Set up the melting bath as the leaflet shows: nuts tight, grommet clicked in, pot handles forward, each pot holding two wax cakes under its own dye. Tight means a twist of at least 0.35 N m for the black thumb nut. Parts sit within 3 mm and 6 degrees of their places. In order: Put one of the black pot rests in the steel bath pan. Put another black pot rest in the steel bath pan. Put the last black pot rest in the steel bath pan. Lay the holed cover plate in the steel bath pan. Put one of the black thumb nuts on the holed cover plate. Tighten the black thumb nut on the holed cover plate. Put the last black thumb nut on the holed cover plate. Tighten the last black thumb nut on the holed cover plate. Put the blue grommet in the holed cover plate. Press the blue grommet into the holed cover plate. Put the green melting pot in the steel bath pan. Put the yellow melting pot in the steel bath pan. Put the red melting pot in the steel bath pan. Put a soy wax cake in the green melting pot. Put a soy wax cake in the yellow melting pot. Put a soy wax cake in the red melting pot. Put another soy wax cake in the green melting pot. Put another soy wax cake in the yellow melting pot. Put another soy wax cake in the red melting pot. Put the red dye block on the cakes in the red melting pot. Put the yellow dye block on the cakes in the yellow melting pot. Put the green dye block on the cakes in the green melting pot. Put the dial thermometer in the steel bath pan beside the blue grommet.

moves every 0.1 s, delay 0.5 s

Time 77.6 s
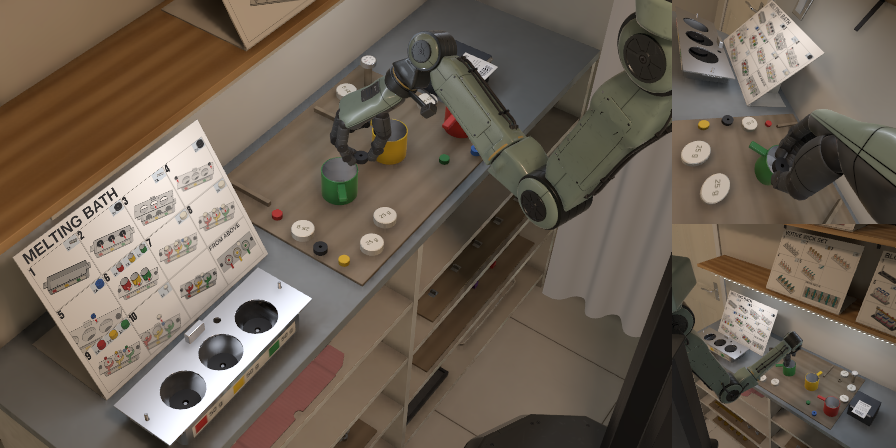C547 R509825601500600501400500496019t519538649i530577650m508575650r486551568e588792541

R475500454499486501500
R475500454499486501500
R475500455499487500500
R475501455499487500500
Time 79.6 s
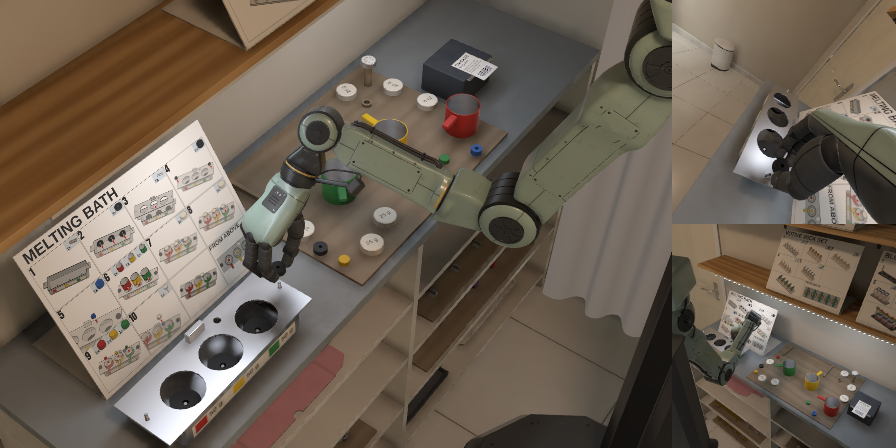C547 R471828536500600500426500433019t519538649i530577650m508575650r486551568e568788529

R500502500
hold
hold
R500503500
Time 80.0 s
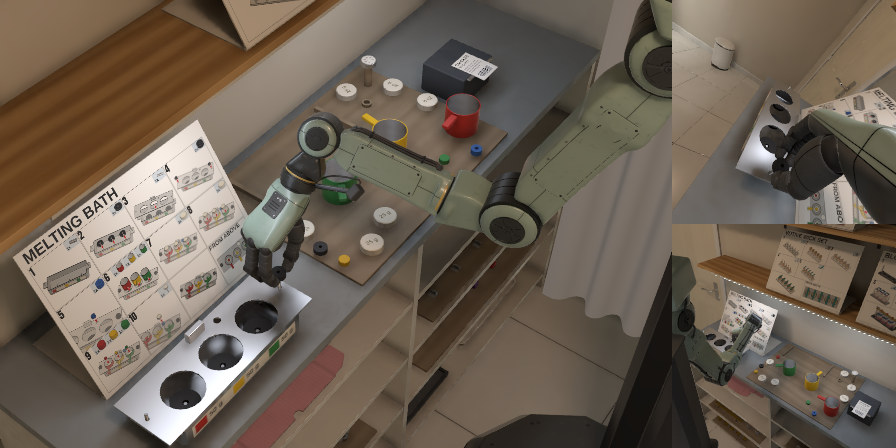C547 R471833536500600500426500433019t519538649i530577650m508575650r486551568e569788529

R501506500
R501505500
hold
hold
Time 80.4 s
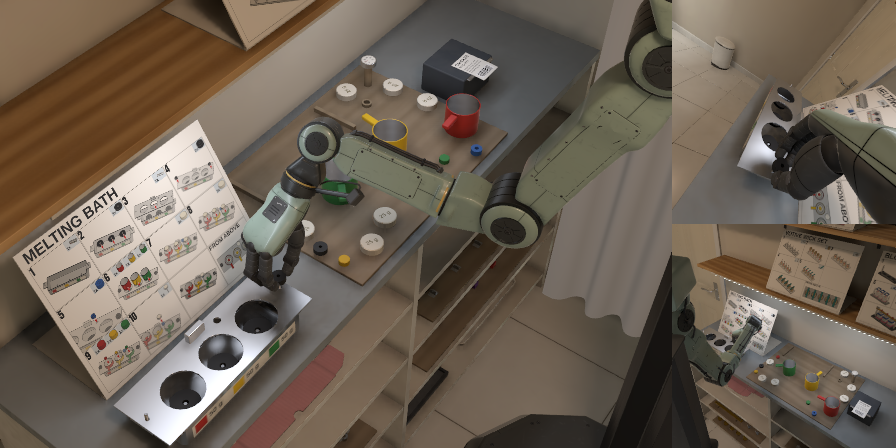C547 R471835536500600500426500433019t519538649i530577650m508575650r486551568e569788529

hold
R500503499
R500505499500502500500
R500504500500514500500
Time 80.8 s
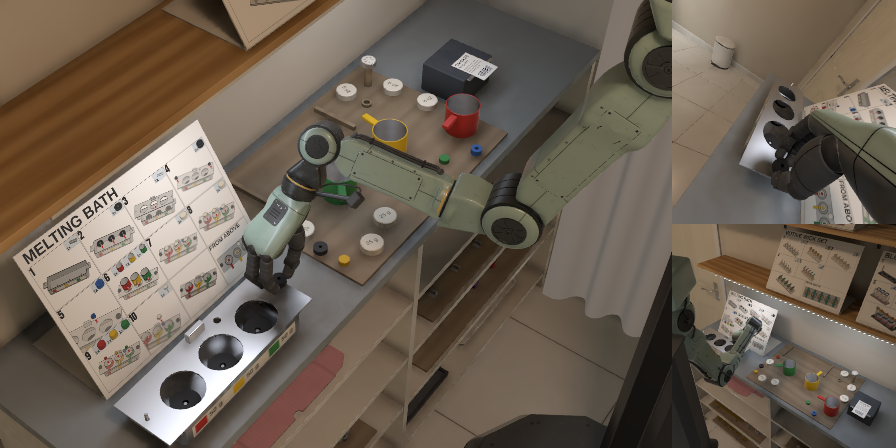C547 R471837536500600500426500433019t519538649i530577650m508575650r486551568e569789529

R500501500500528501500
R501501499500534501500
R501501499500533500500
R500501500500531500500
R500501500501531500500
R500501500501530500500
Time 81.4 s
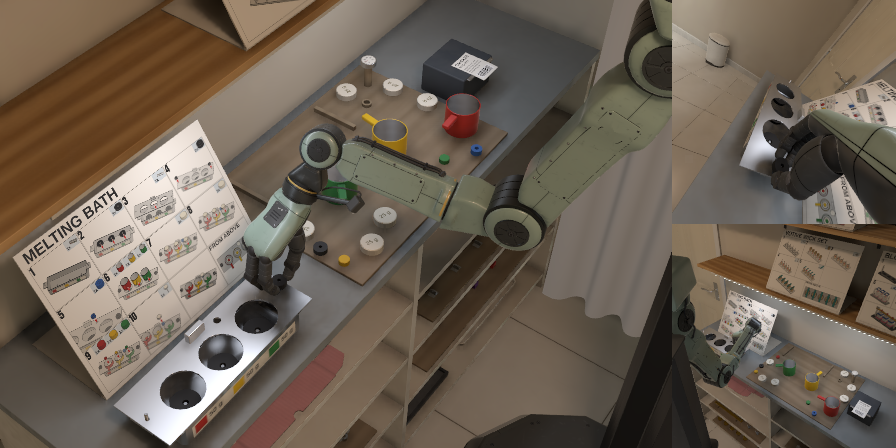C547 R471838536501600500420500440019t519538649i530576649m508574650r486551568e572790528

R500501499501530500500
R500501499500530500500
R500501500500529501500
R500501500501529500500
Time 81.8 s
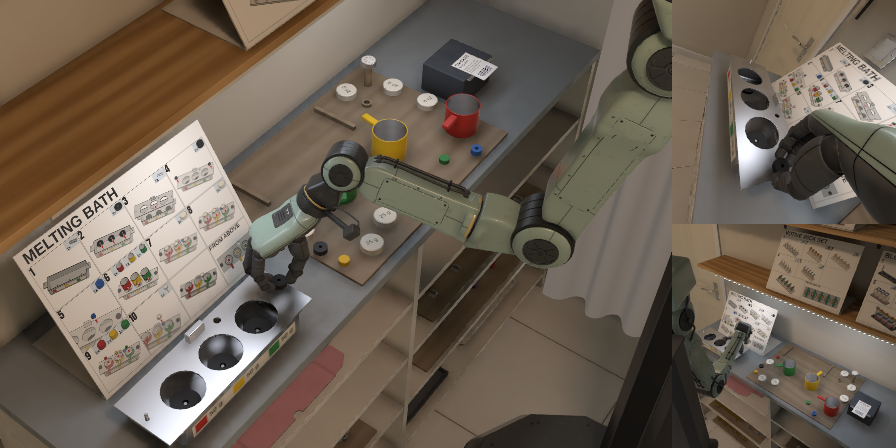C547 R471838536500600499401500485019t518538649i530576649m508575650r486551568e582794521

R500501499501530499500
R500501499500531500500
R500501500500531500500
R500502500500533499500
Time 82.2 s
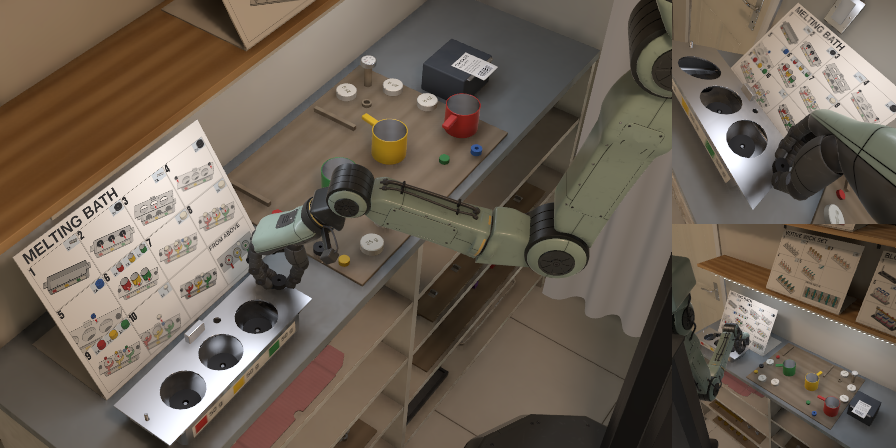C547 R471838536500600499405500530019t518538649i530576649m508575650r486551568e585795517

R500501499500536499500
R500501499500538499500
R499502499500539499500
R500501499500540499500
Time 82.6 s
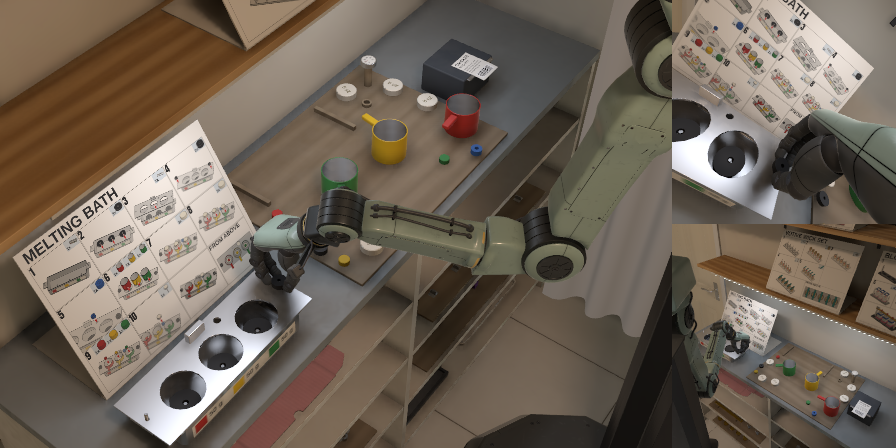C547 R471838535499600500428500569019t518538649i530576649m508575650r486551568e582794515

R500501499500541499500
R499502500500540499500
R499501500499538499500
R500501500499524499500
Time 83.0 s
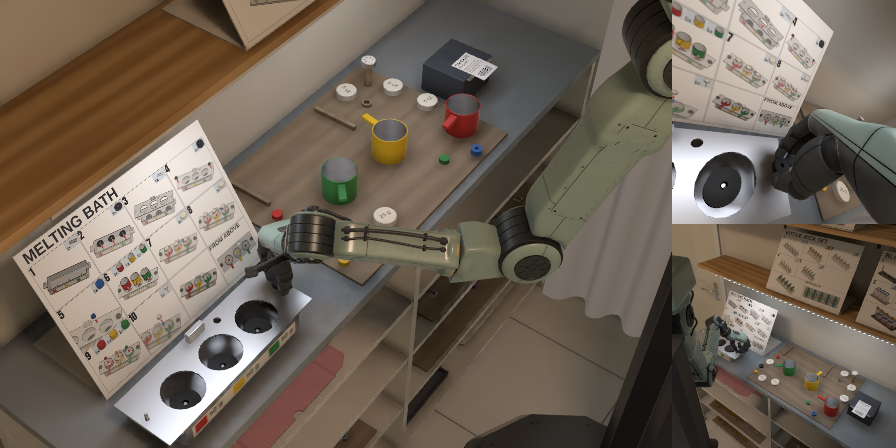C547 R471838535499600500474500597018t519538649i530576650m508575650r486551568e569790512

R500501500500509499500
hold
hold
R501500501499499500500t501510497i499495499m500495498
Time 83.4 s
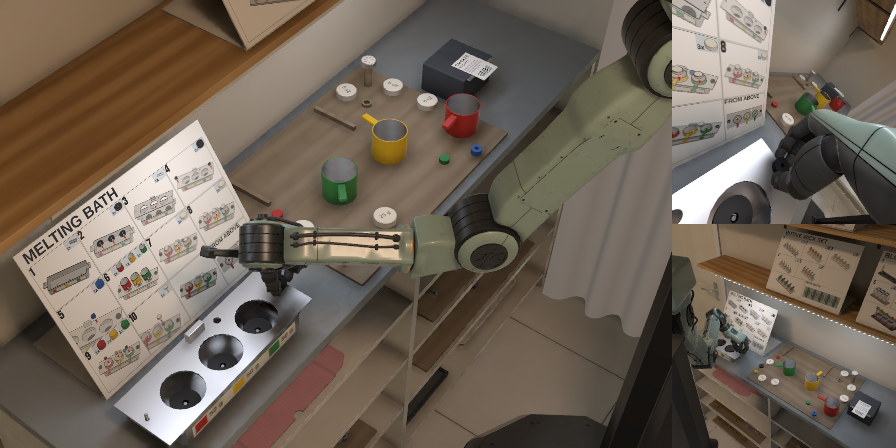C547 R471838535499600501535500594018t519538649i530576649m508575650r486551568e551780510

R501499501t500504499i500498499m500498499
Rt499500500i500501500m500501500
R500500501500497500500t499500500
R500500501500483500500t500500499i500501500m500501500
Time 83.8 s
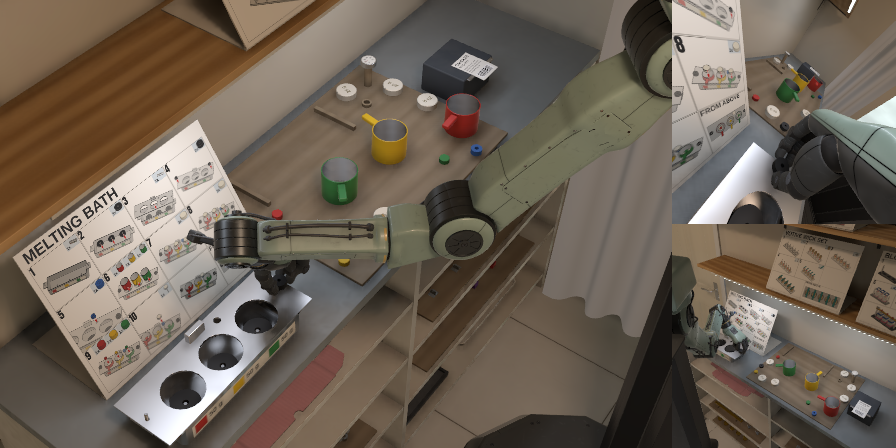C547 R471838535500600501555499584018t519538649i531576650m508575650r486551568e543774510

R500500500499468500500t500500499i500501500m500501500
R501500500500460501500t500498500i500503500m500503500
R500500500500458501500t500492500i500507500m500508500r500499503
R500500500500458501500t500488500i500510500m500512500r500499506
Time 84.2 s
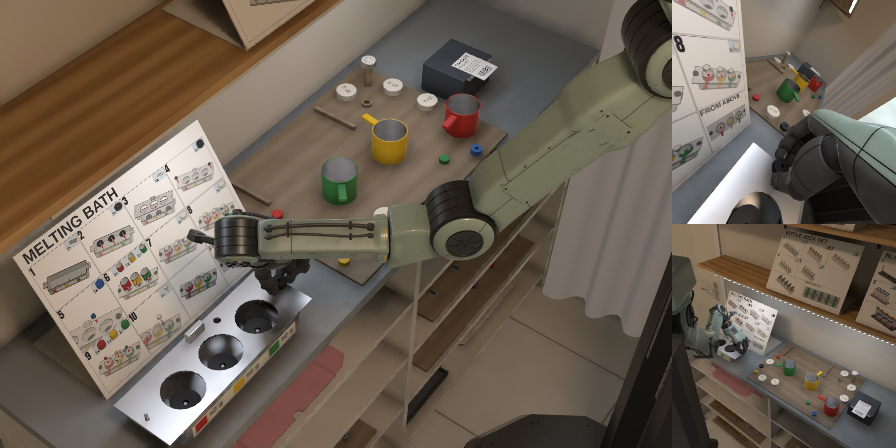C547 R471838535500600500554500584020t519537649i531577649m508575650r486551568e544775511

R500500501500460501500i500509500r500497508
R500500501500461501500t500495500i500505500m500505500r500498508
R499499500500462501500i500501500
R500499500500464501500i500499500r500500503
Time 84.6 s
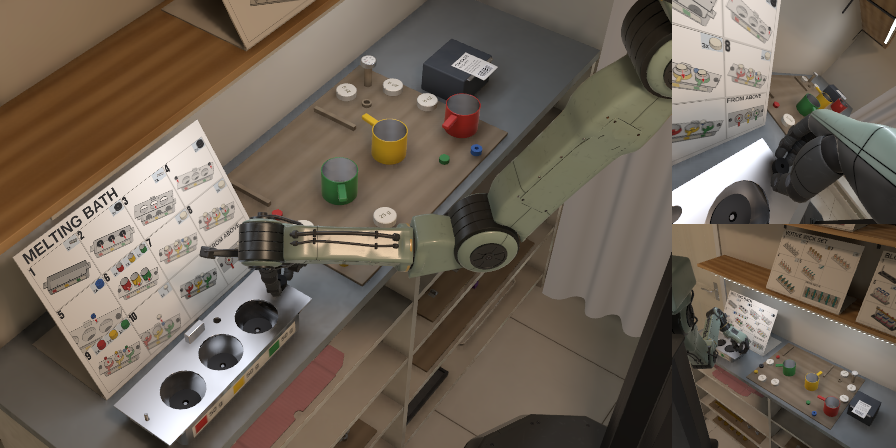C547 R471838535500600500517500599023t519535648i531579650m508577650r486551568e556783510

R500499500500467502500r500500502
R499499500500468502500
R499499500500469501500
R500500500499469501500
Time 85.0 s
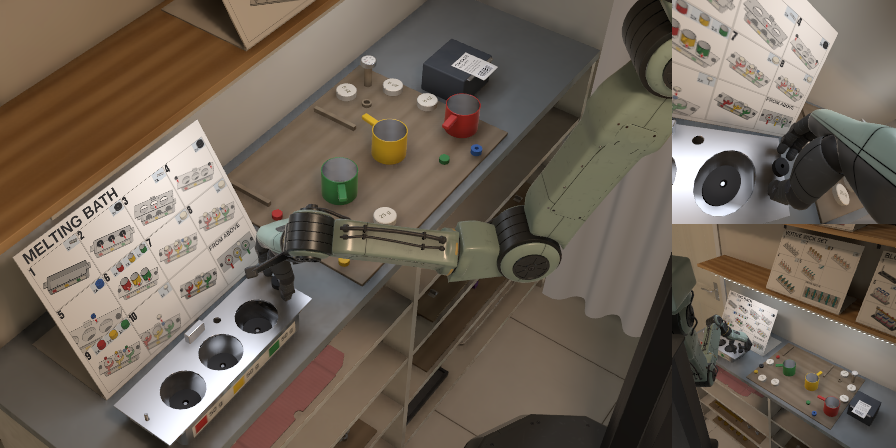C547 R471838536501600500457501590045t519524649i531589650m508588650r486548576e573791513

R499499501499470501500
R499499501500470501500
R500499500500470501500
R500500500499470500500
